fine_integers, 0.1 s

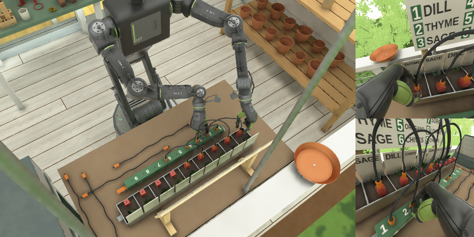R 609 29 859, 37 23 -90, 55 -83 1, 0, tips 15 36 123, 16 56 124, 7 45 63, -10 42 56, -22 42 51. L 698 168 912, 9 -42 -90, -98 -20 -1, 13, tips 15 -27 124, 15 -67 125, 7 -44 66, -10 -40 60, -22 -40 55. Base. Camera 1141 -536 2206, -43 31 -85, 55 83 3
60933,2854,85900,-28236,-8497,-6485,0,1544,3587,12307,1615,5644,12427,671,4531,6306,-1026,4209,5642,-2191,4181,5105,69796,16783,91249,21827,-17914,4950,1347,1529,-2717,12398,1520,-6725,12512,687,-4404,6634,-974,-3977,5992,-2174,-4027,5481,0,0,0

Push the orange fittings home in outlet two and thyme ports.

60852,2906,84844,-28262,-8513,-6298,0,2102,7146,10387,2394,2210,10325,668,4528,6288,-1061,4187,5672,-2150,4174,5093,69894,16833,91164,21827,-17910,4934,1234,1519,-2701,12395,1521,-6651,12511,687,-4115,7057,-981,-3988,6394,-2186,-4037,5713,6,3,1
